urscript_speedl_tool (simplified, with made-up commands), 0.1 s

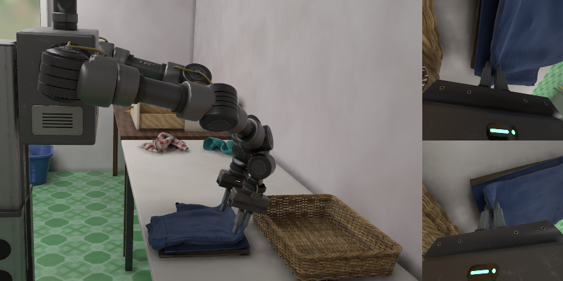R 119 607 1338, -26 96 -5, -95 -27 -18, 7. L 86 608 1508, -26 96 -5, -95 -26 -18, 8. Base. Camera 666, 1 24 97, 100 -6 0

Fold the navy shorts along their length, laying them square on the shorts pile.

right: speedl(in_tool([-0.005, -0.001, 0.008, 0.02, -0.01, 0.04]), a=5)
right: rq_move(245)
left: speedl(in_tool([0.000, 0.000, 0.000, 0.00, 0.00, 0.00]), a=5)
left: rq_move(242)
set_base([0.000, 0.000, 0.00])
